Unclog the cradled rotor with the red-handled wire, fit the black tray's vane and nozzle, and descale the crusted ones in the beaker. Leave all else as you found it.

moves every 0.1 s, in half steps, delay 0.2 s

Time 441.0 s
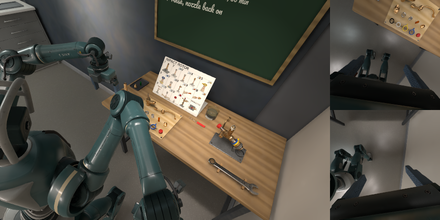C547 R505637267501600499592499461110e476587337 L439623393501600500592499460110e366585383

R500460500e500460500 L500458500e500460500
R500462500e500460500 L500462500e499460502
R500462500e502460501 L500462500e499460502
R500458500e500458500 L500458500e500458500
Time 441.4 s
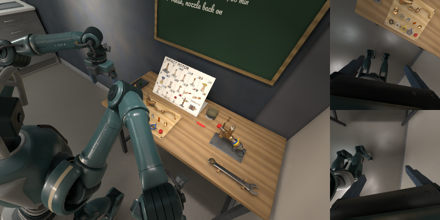C547 R505627267501600499592499461110e476576337 L439613393501600500592500460110e366574383

R500458500e500458500 L500458500e500458500
R500458500e500458500 L500460500e500458500
R500458500e500458500 L500460500e500458500
R500460500e500458500 L499458502e500458500
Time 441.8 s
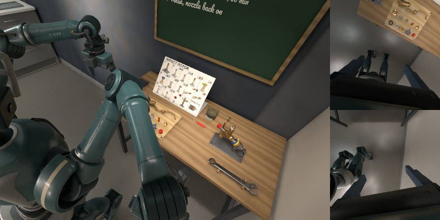C547 R505619267501600499592499461110e476569337 L439605393501600500592500460110e366567383

R500462500e500460500 L500460500e499458502
R500470500e502462501 L500470500e498460504
R500482500e502472501 L500482500e498472504
hold
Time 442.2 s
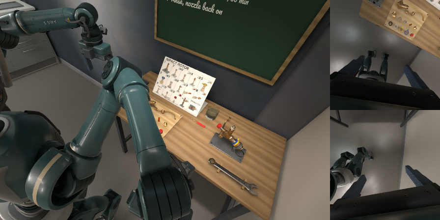C547 R505610267501600499592499461110e476558337 L439596393501600500592500460110e365556383

R500498500
hold
hold
hold
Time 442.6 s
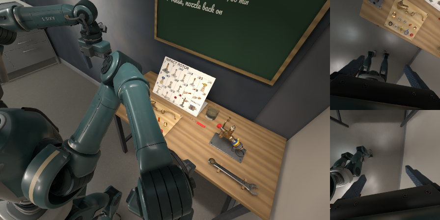C547 R505609267501600499592499461110e476557337 L439595393501600500592500460110e365555384

L483514507
L463534515
L437554527500498500500
L418570533e414506537
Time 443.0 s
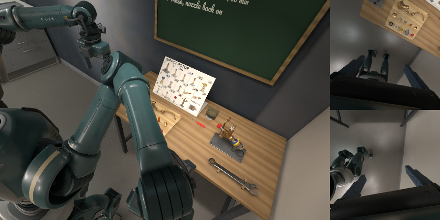C547 R505609267501600499592499461110e476557337 L435599395501600501592500460110e361555386

L408578536499498502500e406512535
L405580537499498502500e407520534
L405584537500496500500e409528530
L405584537500496500500e411532525
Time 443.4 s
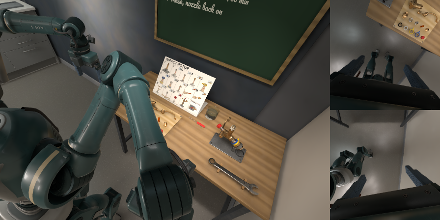C547 R505609267501600499592499461110e476557337 L416615403500600500592500462110e341558394

L408580536e419536519
L413574534499498502500e426536514
L433558527e442530509
L454540519e462522505
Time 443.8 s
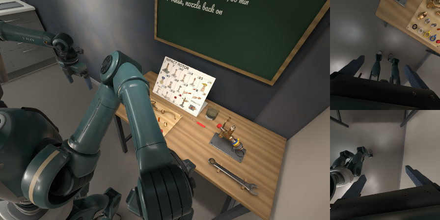C547 R505609267501600499592499461110e476557337 L396633411500600500593500464110e323565398

L476520508
L492506503
hold
hold
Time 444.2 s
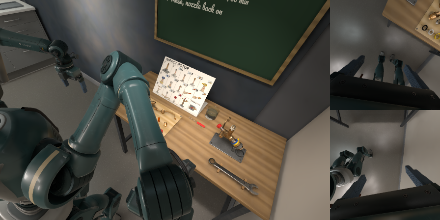C547 R505609267501600499592499461110e476557337 L389638413500600500593500464110e317568399

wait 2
R501500498497500501500
R500500496
R500498496495500502500
R499498493492500503500e510516512
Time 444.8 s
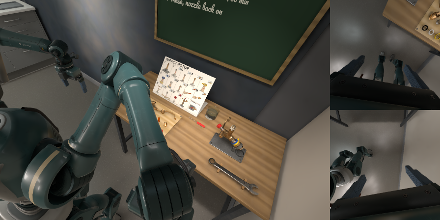C547 R505609267500600498592499461110e476557337 L389638413500600500593500464110e317568399

R499496493489500504500
R500496491489500504500
R499496488487500504500e514524516
R497494487484500505500e520532519
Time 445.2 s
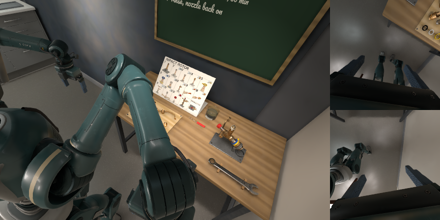C547 R505608265498600491592498461110e478560339 L390638413500600500593500464110e317568399

R499492488481500506500e518534518
R500492487480500508500e516534517
R499490484479500507500e518538518
R499488484476498508500e520544519
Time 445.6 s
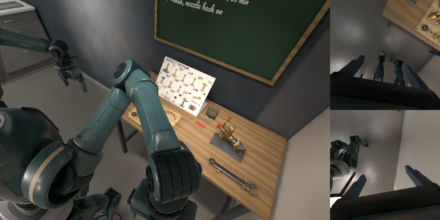C547 R505607263494598479592497461110e481565342 L390638413500600500593500464110e317568399

R499484484475498510500e520548519
R499482484473500509500e520552517
R499478484472500511500e521554515
R500476487470498511500e521562515
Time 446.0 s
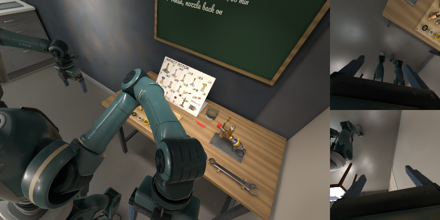C547 R504603259487591460593496462110e486578347 L389638413500600500593500464110e317568399

R500472487467498512500e520566514
R501470489467500512500e519568512
R502466492466500514500e521574506
R503462495463500515500e519574503
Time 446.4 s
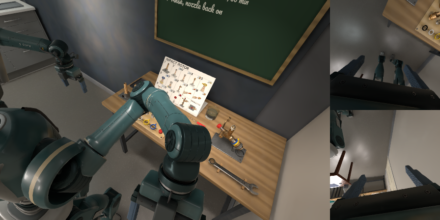C547 R504598256481579442593496464110e490588350 L389638413500600500593500464110e317568399

R504460500461500516500e516578499
R504458504460498518500e516584495
R506456510460498518500e514586489
R509454513457500519500e513588482
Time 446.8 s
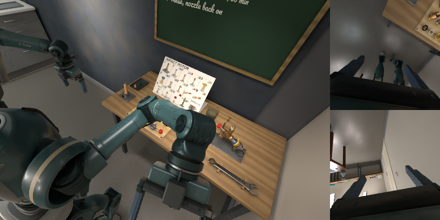C547 R505590256473557422594497465110e494604351 L389638413500600500593500464110e317568399

R510454521457500519500e508588479
R512454529456500520500e507586472
R515454537453502521500e507586463
R518456545453502521500e504588457
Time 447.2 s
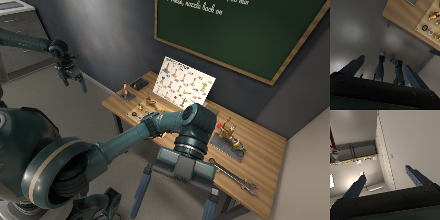C547 R507580260468525409594499467110e496623347 L390638413500600500593500464110e317568399

R519458550452502520500e499584453
R522462558451502522500e498582447
R525468566450504524500e495580439
R526476573448504523500e494576432
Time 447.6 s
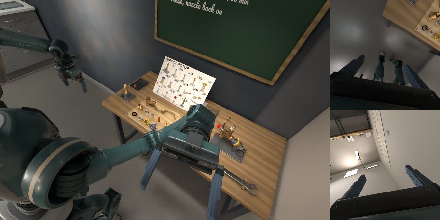C547 R512570272466480408594502465110e497646335 L389638413500600500593500464110e317568399

R526484581448504523500e491570426
R528496586448504523500e488564422
R530506591446506522500e486556417
R531516594446506522500e485550414
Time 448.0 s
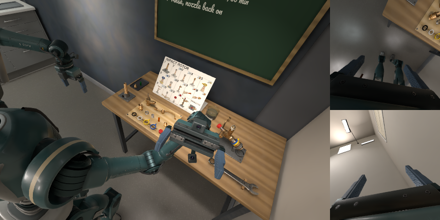C547 R517566287469445422592504461110e496658324 L389638413500600500593500464110e317568399

R530528596444506521500e483542409
R528542599444506521500e483534406
R528556604441508519500e482526403
R524570617435512518500e484516402
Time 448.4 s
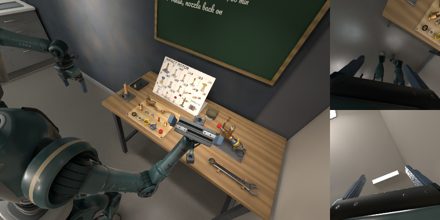C547 R524573311480412458589501455110e491671300 L389638413500600500593500464110e317568399

R506594660420518511500e494500401
R477620710406526495500e512480419
R445634728406530473500e531466453
R426638709417530451500e544458484
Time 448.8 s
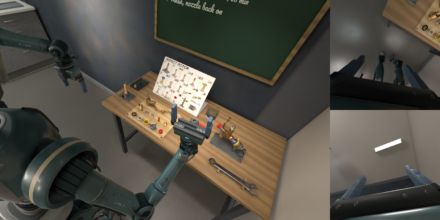C547 R525593346485403517583478449110e490672280 L389638413500600500593500464110e317568399

R420644679429526437500e548456502
R427652645438522428500e549454509
R434658612445514423500e547452513
R443656581450504426500e544450515
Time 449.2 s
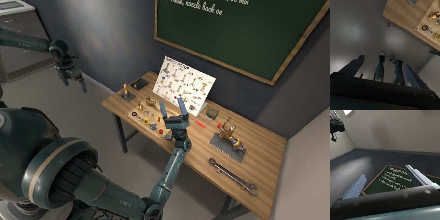C547 R511621381462433564557429459110e497665279 L389638413500600500593500464110e317568399

R452642554454494432500
R457620532457484443500
R456592516457478456500
R455566504455476468500
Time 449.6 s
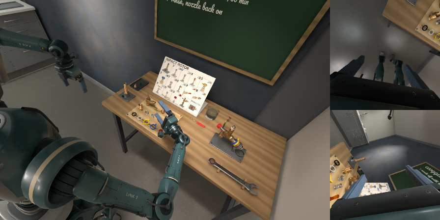C547 R499654397440486579510401491110e506656282 L390638413500600500593500464110e317568399

R457546496454476479500
R464534491452478485500e525454531
R475528487452484485500e524452528
R487524482454490485500e520454523
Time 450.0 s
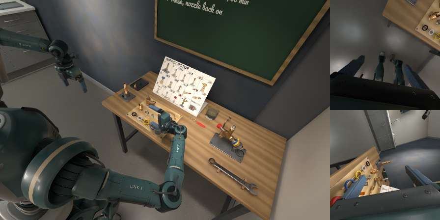C547 R489669397427528562486405528110e513644290 L389638413500600500593500464110e317568399

R496524478454496485500e517456520
R505524476454500481500e513460518
R517522475456504480500e512460513
R527520473459510479500e511460510
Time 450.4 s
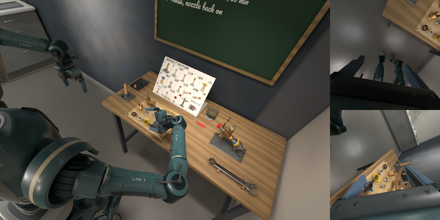C547 R487674392430556544474423558110e517634294 L389638413500600500593500464110e317568399

R532520472459514479500e510460507
R538516470462516478500e508464506
R542512470466518478500e506468501
R547510470469520477500e505468498
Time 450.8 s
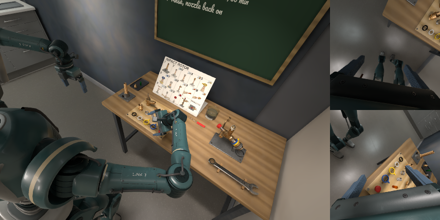C547 R493678387441575531470445578110e519628296 L389638413500600500593500464110e317568399

R548508471471522477500e505466498
R548504472475522478500e504472497
R548500472477524479500e503474495
R548500471480524478500e503474495
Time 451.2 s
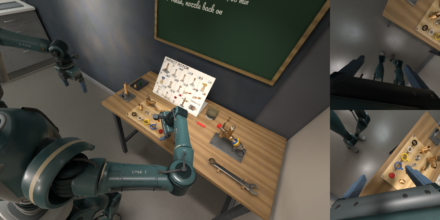C547 R505680380461590518478472593110e520619295 L389638413500600500593500464110e317568399

R546498472481522479500e503474495
R542496474484522483500e502480496
R541496476486522484500e501484494
R539496477488520483500e501486494
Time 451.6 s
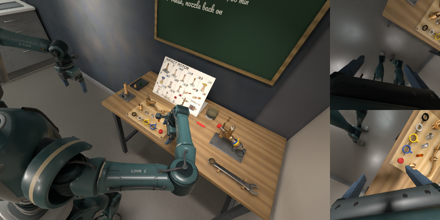C547 R514679374476597511490486599110e521615294 L389638413500600500593500464110e317568399

R535494480490518484500e503484495
R531494480491518487500e503488495
R527494482493516487500e499490493
R523494485495514488500e498492495
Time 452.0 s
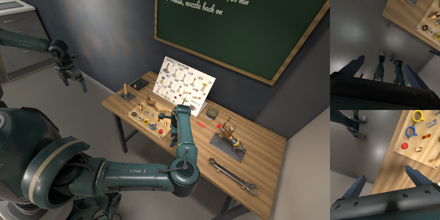C547 R522678369489599505504495600110e521611293 L389638413500600500593500464110e317568399

R521496486494512490500e498490499
R517496488495510493500
R515496492496508494500
R510498494
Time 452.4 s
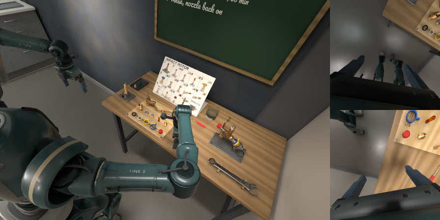C547 R527677366498600501515499599110e521609292 L389638413500600500593500464110e317568399

R504500496499502497500
R503500499
hold
R500500500
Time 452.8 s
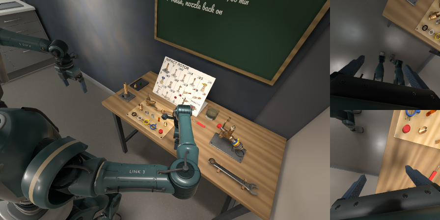C547 R528677365500600500518500598110e521609291 L389638413500600500593500464110e317568399

hold
R500500500500500500460
R500488500500500500460
R500472500500500500460
R500452500500500500460
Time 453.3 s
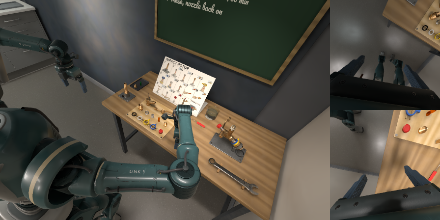C547 R529676365500600500518500598096e521609291 L390638413500600500593500464110e317568399

R500436500499500502460
R500440500499502502467
R500452500
R500472500500500500500
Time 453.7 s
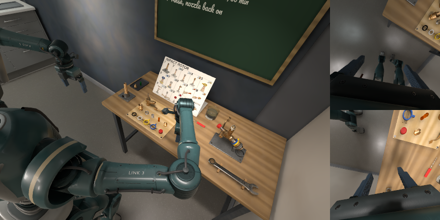C547 R529665365500600500518500598064e521607290 L389638413500600500593500464110e317568399

R500490500
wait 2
B501499499
B507497493
B517493484
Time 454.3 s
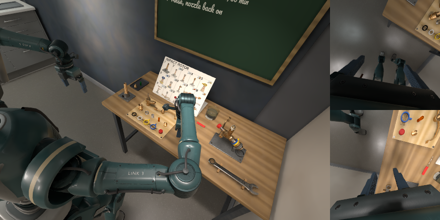C547 R529660365500600500518500598045e521606290 L390638413500600500593500464110e318568399

B528487473
B537482464
B545478456
B551475450
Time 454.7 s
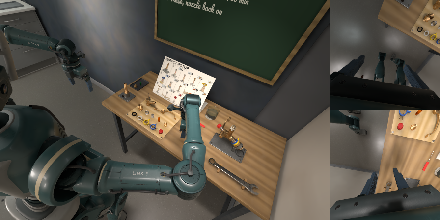C547 R539660362500600500524500597045e528606288 L403638419500600500591500459110e334568412

B556473446
B558472443
B558471442
B557471443
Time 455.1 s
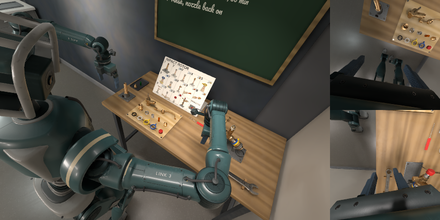C547 R566660354500600500539500592045e545606282 L440638431500600500584500445110e373568435

B554473447
B549476452
B542479458
B534484466
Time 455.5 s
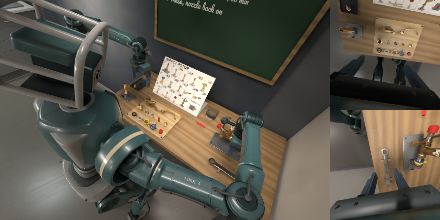C547 R591660342499600500552500585045e557606275 L478638437500600500575500433110e406568449

B525489475
B515493485
hold
hold
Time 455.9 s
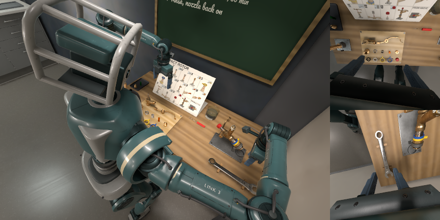C547 R608661330499600500561500579045e567606267 L507638437500600500566500425110e437568458

hold
hold
hold
hold
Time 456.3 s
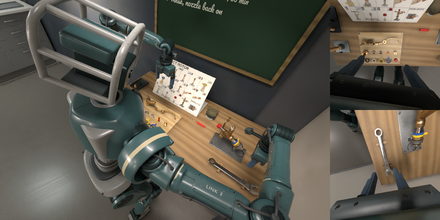C547 R608660329500600500562500579045e566606267 L507638437500600500566500425110e437568458

hold
R500520500
R500544500
R501572498
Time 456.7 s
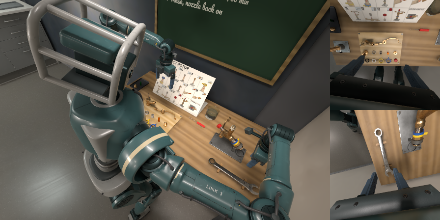C547 R608660329500600500562500579045e566606267 L507638437500600500566500425110e437568458

R501590498
R498600499
R500598500
R500578500
